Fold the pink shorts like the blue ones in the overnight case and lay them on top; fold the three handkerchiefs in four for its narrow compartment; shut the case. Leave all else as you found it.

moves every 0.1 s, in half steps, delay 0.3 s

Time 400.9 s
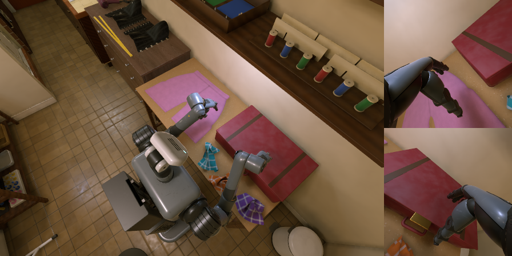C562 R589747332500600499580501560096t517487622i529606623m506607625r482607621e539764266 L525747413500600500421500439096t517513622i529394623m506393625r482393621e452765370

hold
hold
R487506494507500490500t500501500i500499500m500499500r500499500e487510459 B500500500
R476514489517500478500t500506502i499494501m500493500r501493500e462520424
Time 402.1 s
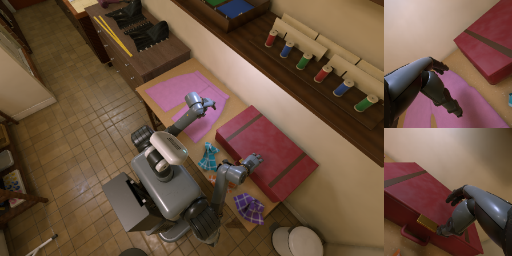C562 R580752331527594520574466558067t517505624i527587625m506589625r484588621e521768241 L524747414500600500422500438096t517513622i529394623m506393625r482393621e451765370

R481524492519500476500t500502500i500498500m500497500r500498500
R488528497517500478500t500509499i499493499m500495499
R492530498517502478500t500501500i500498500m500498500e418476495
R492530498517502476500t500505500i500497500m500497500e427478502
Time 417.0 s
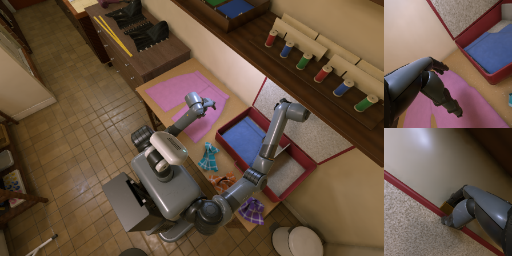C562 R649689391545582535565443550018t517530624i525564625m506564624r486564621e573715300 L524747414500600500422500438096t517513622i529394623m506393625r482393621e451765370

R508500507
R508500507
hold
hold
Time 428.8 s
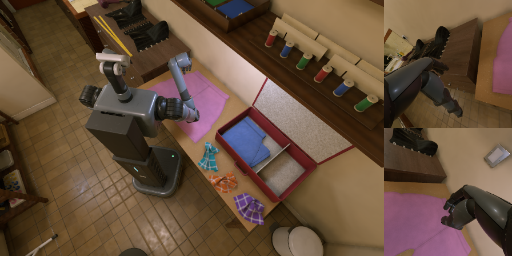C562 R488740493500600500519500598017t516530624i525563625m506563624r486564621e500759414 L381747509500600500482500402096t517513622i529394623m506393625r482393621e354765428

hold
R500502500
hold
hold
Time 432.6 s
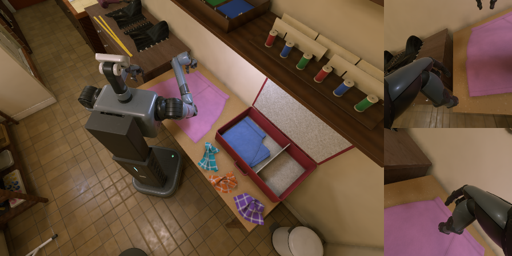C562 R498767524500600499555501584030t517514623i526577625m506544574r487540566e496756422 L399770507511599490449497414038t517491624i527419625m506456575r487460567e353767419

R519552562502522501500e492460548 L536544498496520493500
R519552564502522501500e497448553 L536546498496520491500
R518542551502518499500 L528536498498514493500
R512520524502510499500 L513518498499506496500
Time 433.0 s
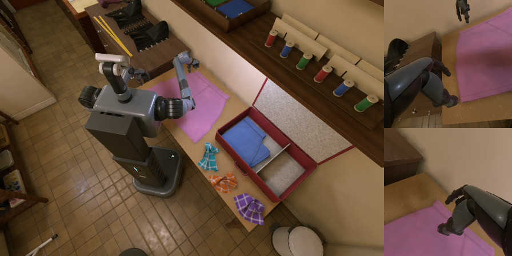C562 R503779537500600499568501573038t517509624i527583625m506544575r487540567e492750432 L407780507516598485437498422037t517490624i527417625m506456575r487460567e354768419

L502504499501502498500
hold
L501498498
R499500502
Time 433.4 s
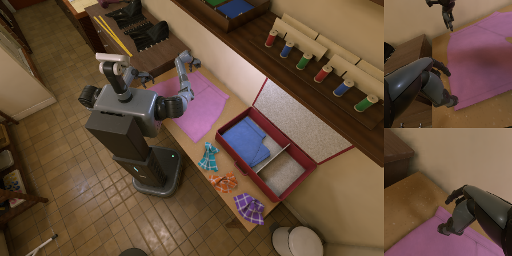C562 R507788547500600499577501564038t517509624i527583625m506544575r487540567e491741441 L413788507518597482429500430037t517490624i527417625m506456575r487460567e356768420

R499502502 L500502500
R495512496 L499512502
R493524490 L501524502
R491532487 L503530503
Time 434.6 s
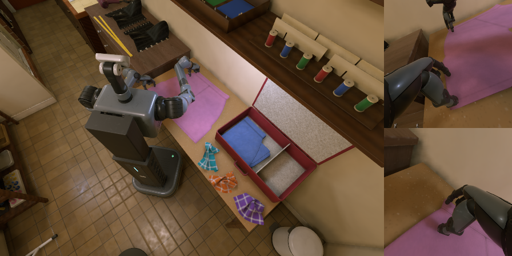C562 R505798545500600500577500564038t517509624i527583625m506544575r487540567e491744438 L414798508518597481429499430037t517490624i527417625m506456575r487460567e356768418

R500502500
R500504500 L500504500
R500506500
R500506500 Lt499500500
R500506500
R500506500 L498506499
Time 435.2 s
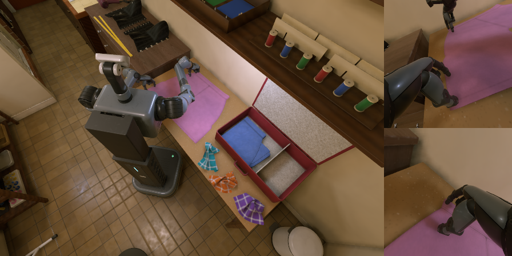C562 R505798545500600500577500564038t517509624i527583625m506544575r487540567e491744438 L414798508518597481429499430038t517491624i527417625m506456575r487460567e356768419

R500506500
R500506500 L498504499
hold
R500506500
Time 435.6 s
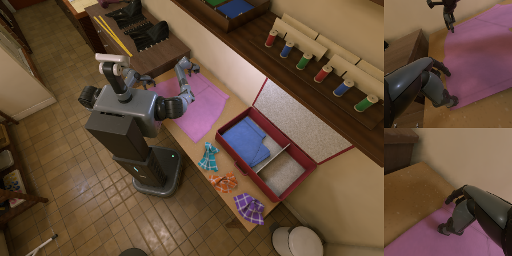C562 R505799545500600500577500564038t517509624i527583625m506544575r487540567e491744438 L414798508517597481429499430038t517491623i527417625m506456575r487460567e356768419

hold
Lt498500500
hold
Rt500501500
R500508500 L500506500
Ri500499500 L499506502497502503500
R500508500500500500500 L499506502494502507500
R500510500 L499508502494502505500t499501500
Rt500501500
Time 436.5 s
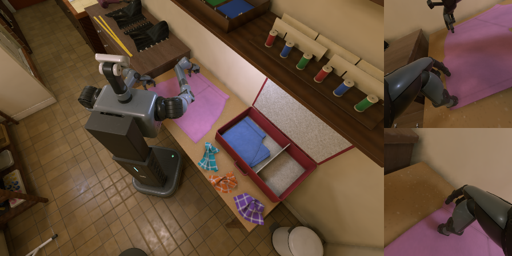C562 R505800545501600501577499564038t517509624i527583625m506544575r487540567e491744438 L414798507517597481429499430037t517490623i527417625m506456575r487460567e356768419

R500510500
hold
Lt500501500
R500512500
hold
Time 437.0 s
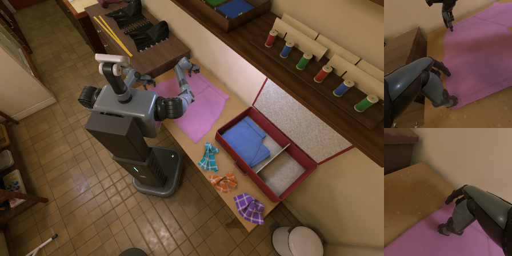C562 R505800545501600501577499564038t517509624i527583625m506544575r487540567e491744438 L414798507515596478428496431038t516490624i527417625m506456575r487460567e356767421

Lt500501500
hold
Lt501501500
Rt500502500i500497500 Lt501499500i500503500
R500510500t500504500i499495500 L500508500499500502500t500496500i499505500
L500508500500498500500
L498508499i499505500
Ri499495500 Lt500497500
Lt500497500i499505500
Rt501499500i500495500 Lt500496500
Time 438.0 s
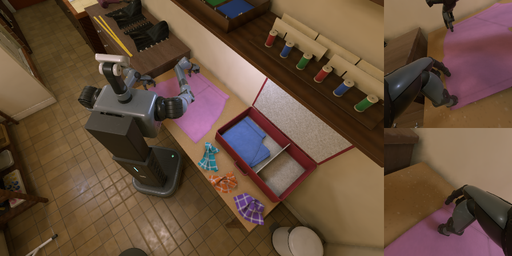C562 R505800545501600501577499564037t516509624i527581625m506544575r487540567e491744438 L414798508516596479429497430036t517489624i527418625m506456575r487460567e356768420

Ri500495500
Lt500496500
Ri499495500 Lt500496500
Ri499494500 Li500505500
Lt500496500i500501500
Ri499494499 Lt500496500
Ri499493499 Lt500496500
Lt500496500i500501500
Lt500496500
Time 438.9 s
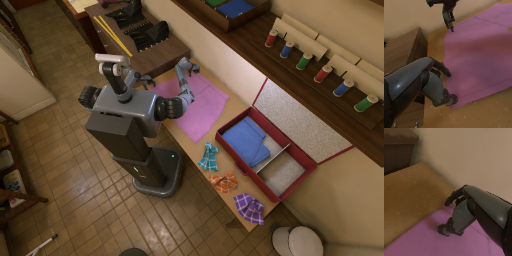C562 R505800545501600501577498564035t517508623i526576625m506544575r487540567e491744438 L414798508516596479429497430032t517486624i527419625m506456575r487460567e356768420

Ri500496500 Lt500496500i500501500
Ri500496500 Lt500496500
Ri500495500 Lt500500499
Lt500493499i499508499m500500498r500500499
Rt500502500i500499500 L500506500t501485498i499515498m500500497r500500497
Rt500510500i499492498m500500499r500500499 Lt501480497i498521497m500500497
Rt501518499i499485496m500500497r500500497 L498508501t501481497i499518497m500500497r500500497
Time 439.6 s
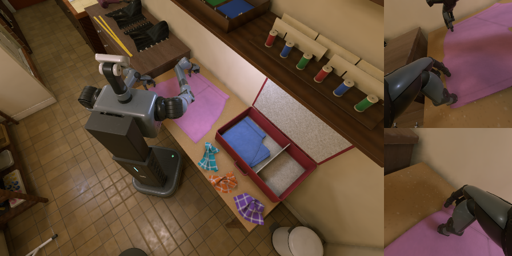C562 R505800545501600501577498564033t517508623i526571625m506544575r487540567e491744438 L414798507516596479429496430032t517485624i527418625m506456575r487460567e356768420

Rt501523497i498479494 Lt501485497i499514497m500500497r500500497
Rt502522497i499484495m500500497r500500497 Lt500488497i499510497m500500497r500500497
Rt502519497i499489497m500500497r500500497 L501504502t500490498i500508498m500500497r500500497
Rt502516497i499493499m500500497r500500497 Lt500492498i500508498m500500497r500500497
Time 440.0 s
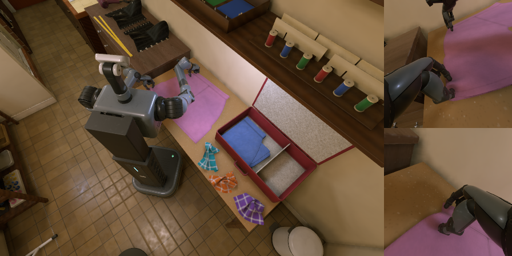C562 R504800545501600501577499564025t516512624i525564624m506544574r487540566e491744438 L414798507516596479429496430006t519469621i525437622m506456572r487459564e356768420

Rt502515497i500495499m500500497r500500497 Lt500492498i499509498m500500497
Rt502513497i500494499m500500497r500500497 Lt500491497i499510497m500500497r500499498
Rt501513497i499493498m500500497 Li499511496m500500497r500499498
Rt502516495i499490496m500500497r500501498 Lt501487495i499514494m500499498
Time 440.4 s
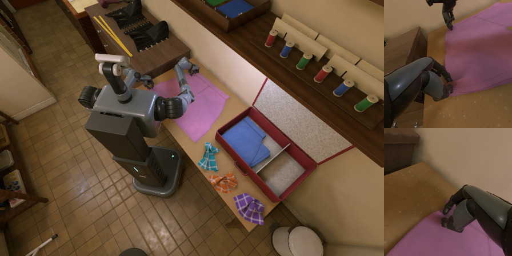C562 R504800544500600501577500564000t517529622i524547619m506544570r487540562e491744438 L414798507516596479429496430000t519460620i525442622m506456568r487459560e356768420

Rt503527489i498480488m500500497r500501498 Lt502477489i498523488r500499499
Rt503529488i498478487m500501498 Lt503476489i498524488
Rt504530488r500501499 Li498524487m500500499
Rt505530487i498478486 Lt503476488i498525487
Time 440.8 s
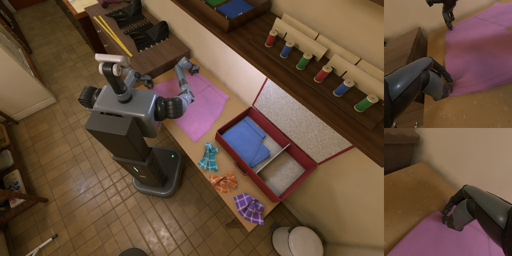C562 R504800545500600501577499564000t517531622i523545620m506544566r487541559e491744438 L414798507516596479429496430000t518460621i524443622m506456564r487458557e356768420

Rt505531487i498477486r500501499 Lt503475488i498526486
Ri498476485
Rt506532486
Rt507532486i498477484 Lt504475488i498527486
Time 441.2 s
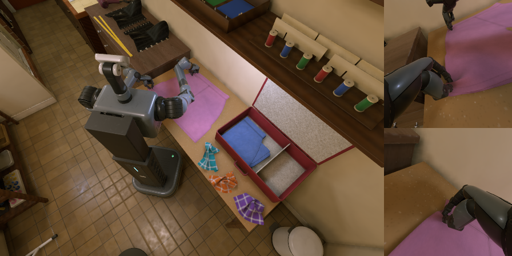C562 R504800545500600501577499564000t515533622i523543621m506545564r487542557e491744438 L414798507516596479429496430000t518459621i524443623m506455563r486458557e356768420

Rt509523489i499483487
Rt508518492i499485489
Rt508520491i499484488 Lt505474487i498527485
hold
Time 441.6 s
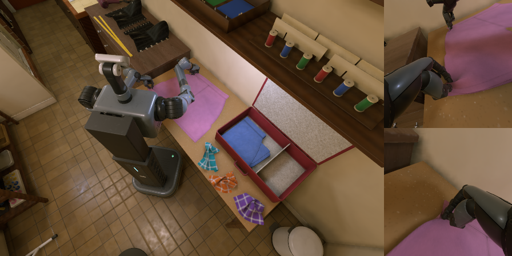C562 R505800544500600501577499564000t512546618i522533617m506545564r486542556e491744438 L414798507516596479429496430000t516458621i524444623m506455563r486458557e356768420

Rt508519491
R499500502t508517492 L498506499
R498494501 L498504499
R498492501 L498500499
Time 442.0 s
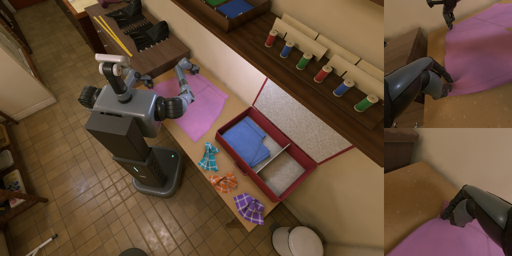C562 R505801544500600501577499564000t512549617i522533617m506545564r486542556e491745438 L414798507516596479429496430000t516458621i524444623m506455563r486458557e356768420

R499492502 L498498499
R499492502m500500499 L498498499t506474487i498527485
R498490499 L498494499
R499484498 L501486498
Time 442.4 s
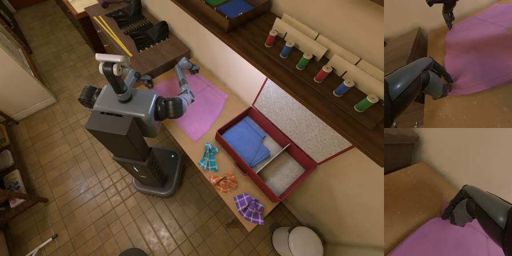C562 R504800545500600501577499564000t512550617i522533617m506545564r486542556e491745438 L414798507516596479429496430000t515457621i524445623m506455563r486458557e356768420

R501482498 L501482498
R502488499 L501488498
hold
hold
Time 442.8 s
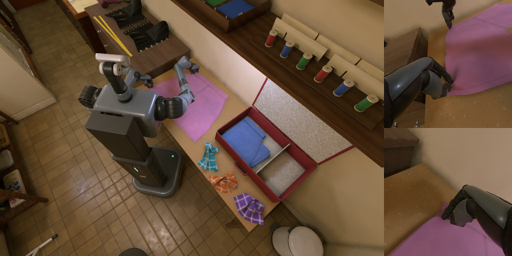C562 R504797545500600501577499564000t512550617i522533617m506545563r486542556e491745438 L414796507515596479429496430000t513456620i524446623m506455563r486458557e356768420

Rt507513494i499490493m500500499r500501499 B500500500
Rt506506499i500497497m500501497r500501498 Lt507478490i498523488
Rt505499503i500503500r500501498 Lt506481492i498520490
Rt504493505i501510503m500501498r500501498 Lt506483493i498518491
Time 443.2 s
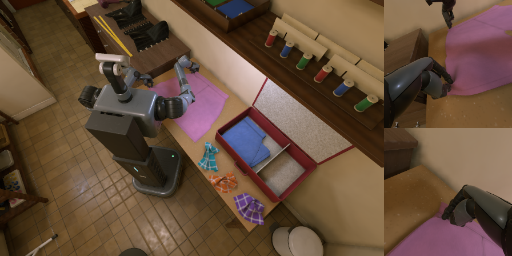C562 R504796544500600501577499564000t512550617i522533617m506545563r486543556e492745438 L414795507515596479429496430000t513456620i524446623m506455563r486458557e356767420

Rt503489505i501512504m500500501r500501500 Lt506484494i499517492
Rt503490504m500499504r500499503 Lt506485494
Rt503490504m500498506r500498504 Lt506486495i499516493
Rt500491503i501507504m500499503r500498504
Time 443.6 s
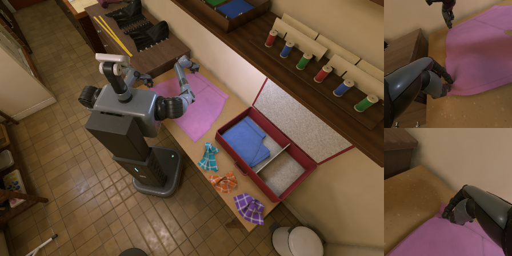C562 R504796545500600501577499564000t512548620i523537617m506546560r486543554e492745438 L414795507515596479429496430000t513456621i524446623m506455563r486458557e356767420

Rt499488504i501514506m500500505
Rt498477505i503537510m500499523r500500502
Rt501462503i505555506m500522550r500499504
Rt500456497i504544501m500556553r500499506
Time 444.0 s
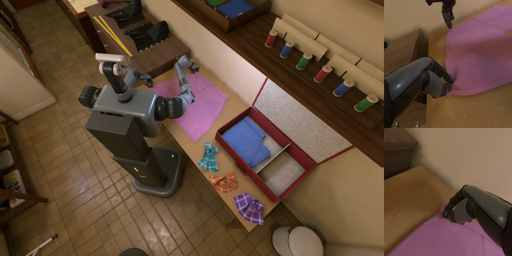C562 R504796545500600501577499564000t511547621i523539618m506545565r487542559e492745438 L414795507515596479429496430000t513457621i524446624m506455563r486458557e356767420

Rt503466496i503528496m500556533r500500506
Rt504478496i501514497r500500504
Rt504489498i501507499m500517500
Rt503494499m500509500
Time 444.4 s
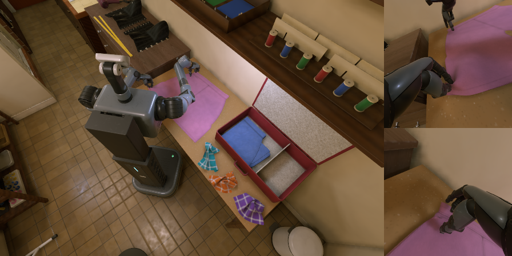C562 R504796545500600501577499564066t511504624i528594626m506579623r487540564e492745438 L414795507515596479429496430000t513457622i524445624m506455563r486458557e356767420

hold
Ri500502499
Li499515493
Rt501500500
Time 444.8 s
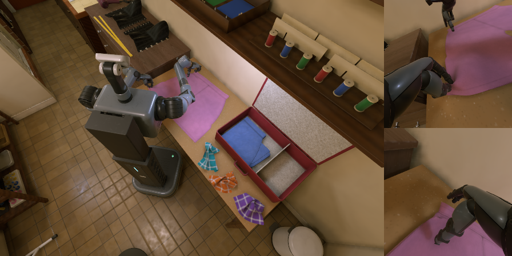C562 R504796544500600501577499564096t515488622i529604624m506606625r487541567e492745438 L414795507515596479429496430000t513457622i524445624m506455563r486458557e356767420

Ri500499501 Lt505487495
Ri500498501
Ri500500501
hold
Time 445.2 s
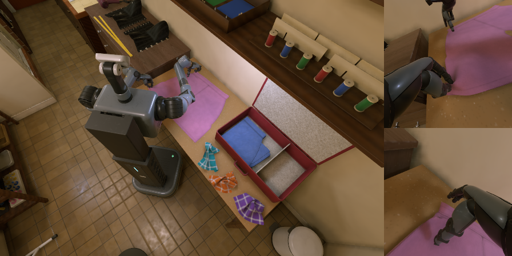C562 R504796544500600501577499564096t516487621i529606623m506606625r487541567e492745438 L414795507515596479429496430000t513457622i524445624m506455563r486458557e356767420

hold
hold
hold
hold
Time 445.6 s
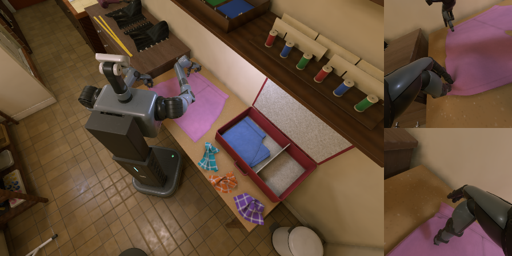C562 R504796545500600501577499564096t516487621i529605624m506606625r487541567e492745438 L414795507515596479429496430000t513457622i524445624m506455563r486458557e356767420

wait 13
R491502495t500512502i500496501m500496500
R484504491i499490501m500491500
R482506491t500510501i499490500m500489499
R483506493498500501500t500507501i499492499m500489500
R489508495t500506501i500503500m500499500
R496506499500500500500t501519500i500497501m500494500r500500498
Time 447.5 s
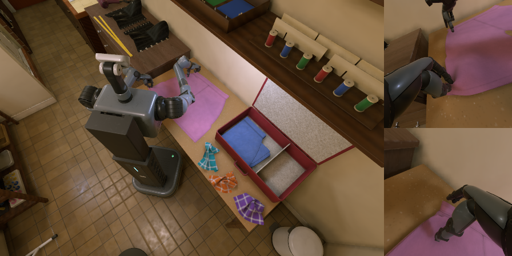C562 R503796544500600501577499564088t516496623i528599626m506602625r487541567e491746437 L414795507515596479429496430000t513457622i524445624m506455563r486458557e356767420

R500508500t501500500i500499500m500499500r500499500
R500506500t500509500i500493500m500493500r500500499
Rt500493499i500498499m500499500r500500501
R500500500m500499500
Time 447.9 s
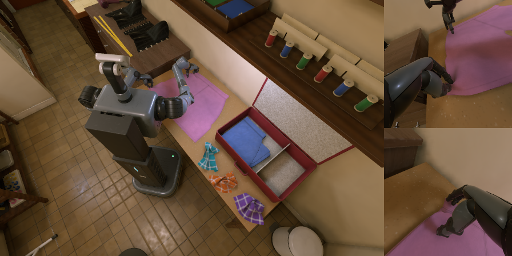C562 R500798543500600500577500564071t517507624i528595626m506594625r487541566e491746437 L414795507515596479429496430000t513457622i524445624m506455563r486458557e356767420

hold
Rt500497500i500501500
hold
hold
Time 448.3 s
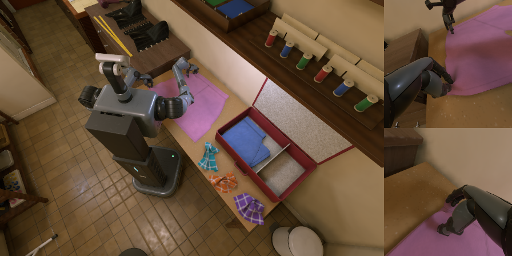C562 R500799543500600500577500564066t517507624i527589625m506590625r487540566e490746437 L414795507515596479429496430000t513457622i524445624m506455563r486458557e356767420

hold
R500502500
R500506500
R498506499
R498506499
hold
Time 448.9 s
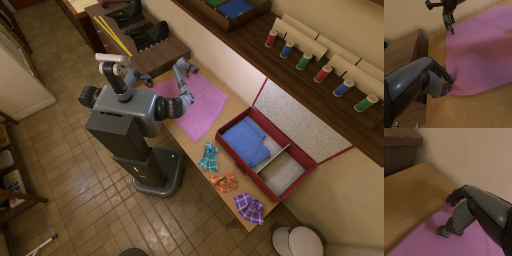C562 R501799543500600500577500564070t517504624i528590625m506590625r487540567e490746437 L414795507515596479429496430000t513457622i524445624m506455563r486458557e356767420

R500506500
hold
hold
hold
R500508500t500505500i500496500m500495500
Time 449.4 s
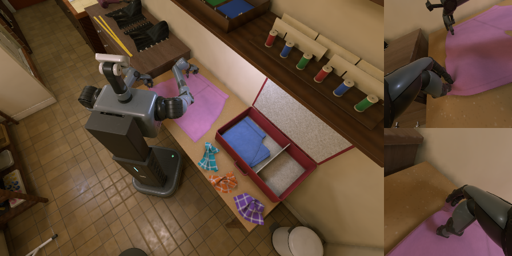C562 R500800543501600501577499564070t517504624i528590625m506590624r487540567e490746437 L414795507515596479429496430000t513457622i524445624m506455563r486458557e356767420

hold
Rt500505500i500496500m500495500
Rt500505500i500496500m500495500
R499508498t500505500i500496500
Rt500505500i500495500m500495501
Rt500505500i500495500m500495501
Rt500505500i500495500
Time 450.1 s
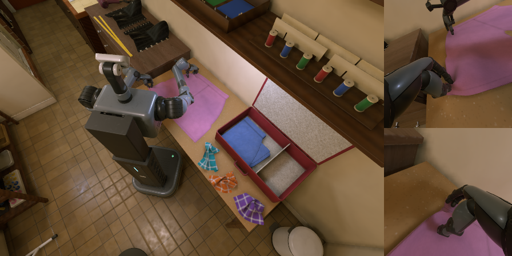C562 R500800543501600501577499564063t517507623i527586625m506587624r487540567e490746437 L414795507515596479429496430000t513457622i524445624m506455563r486458557e356767420

R501510498t500505500i500495500m500495500
Rt500505500i500495500m500495500
Ri500495500m500495500
Rt500504500i500495500m500495500
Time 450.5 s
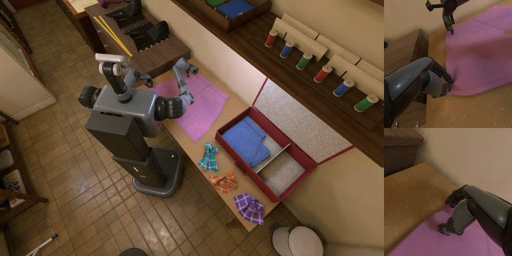C562 R500800543501600501577499564056t517511623i527582625m506584625r487540567e490746437 L414795507515596479429496430000t513457622i524445624m506455563r486458557e356767420

Rt500504500i500495500m500495500
R501508498t500505500i499494500m500495500
Ri499494500m500495500
Rt500505500i499494500m500495500
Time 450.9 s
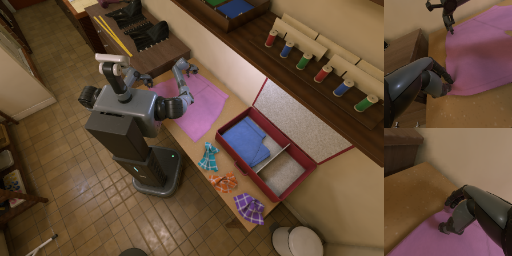C562 R500800543501600501577499564050t516513624i526577625m506582625r487540567e490746437 L414794507515596479429496430000t513457622i524445624m506455563r486458557e356767420

Rt500505500i499493500m500495500
Ri499493499m500495500
Rt501505500i499492499m500495500
Rt501505500i499493499m500495500
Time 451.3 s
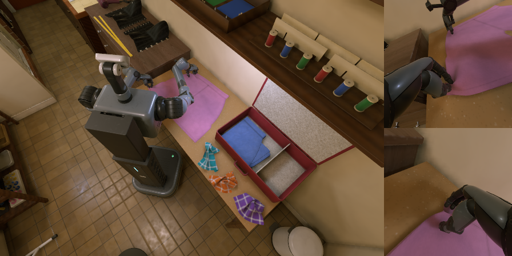C562 R500800543501600501577499564042t516516624i526572625m506577625r487540567e490746437 L414795507515596479429496430000t513457622i524445624m506455563r486458557e356767420

Rt501506500m500495500
R501510498t500506500i500495500m500495500
Rt500507499i500495500m500495500
Rt500503499i500495500m500495500
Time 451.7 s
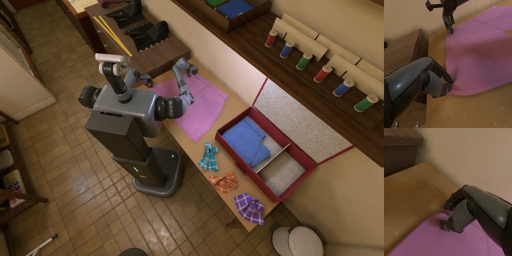C562 R500800543500600501577499564033t516519624i525565625m506572624r487540567e490746437 L414794507515596479429496430000t513457622i524445624m506455563r486458557e356767420

R501508498i499494499m500495500
Ri499494500m500495500
Ri499494500m500495500
R501510498i499494500m500495500
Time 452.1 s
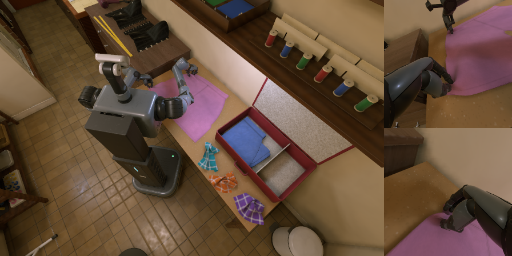C562 R500800543500600501577499564025t516522624i525560625m506567624r487540567e490746437 L414794507515596479429496430000t513457622i524445624m506455563r486458557e356767420

Ri499492499m500495500
R499510496i499492498m500495500
Rm500495500
Rm500494500
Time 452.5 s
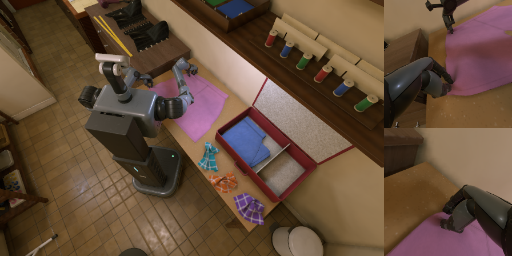C562 R500799543500600501577499564021t516522623i524555626m506562625r487540567e490746437 L414794507515596479429496430000t513457622i524445624m506455563r486458557e356767420

Rt501514498i500495498m500495498r500500499
Rt503527493i499488495m500490494r500500497
Rt504537487i499483492m500486492
Rm500488494r500500497
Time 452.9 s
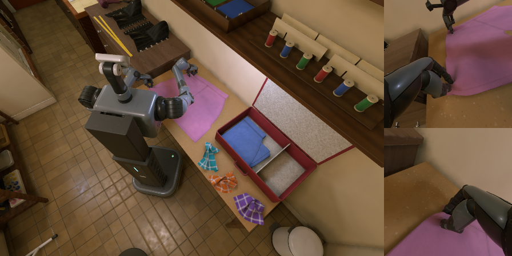C562 R500800543501600501577499564015t516522623i524548624m506558625r487540567e490746437 L414795507515596479429496430000t513457622i524445624m506455563r486458557e356767420

Rt504531487m500491496r500500497
Rt504532486m500491496r500500497
Rt504533486m500490495r500500497
Ri499483491m500490495r500500497
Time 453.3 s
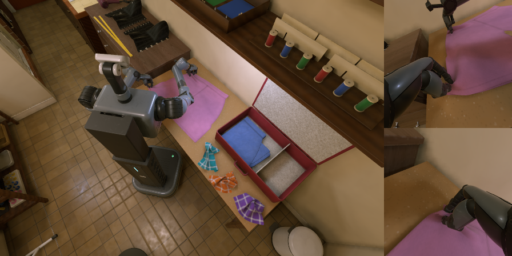C562 R500800543500600501577500564000t516531623i523546624m506548620r487540563e490747437 L414794507516596479429496430000t513457622i524445624m506455563r486458557e356767420

hold
Rr500501498
R504508499m500490494
Rr500501499
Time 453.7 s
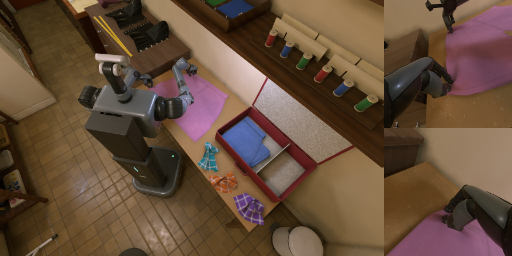C562 R500799543500600501577500564000t516531623i523547624m506548621r487540560e490747437 L414794507515596479429496430000t513457622i524445624m506455563r486458557e356767420

R504510499r500501499
Rr500501499
Rr500501499
R504508499
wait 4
R504510499
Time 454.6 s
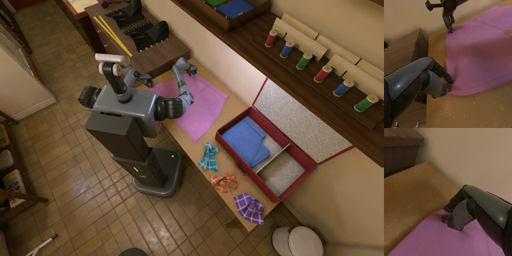C562 R500799543500600500577500564000t517532622i524548624m506548621r486543556e490746437 L414794507515596479429496430000t513457622i524445624m506455563r486458557e356767420

hold
hold
R504508499
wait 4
R504510499
hold
hold
hold
R504506499 L502498501
R504502499 L502496501
R504500499 L502494501
R504498499 L500494500
R504494499 L500494500
R502492499 L500492500
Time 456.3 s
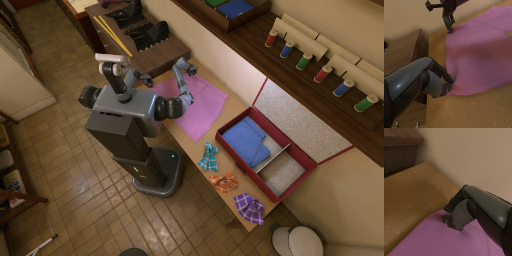C562 R500799543500600500577500564000t517532622i524548624m506548621r486543556e490746437 L414794507515596479429496430000t513457622i524445624m506455563r486458557e356767420

R503488497 L502486499
R506482495 L503480497
R506480495 L506478495
R505480497 L506478493
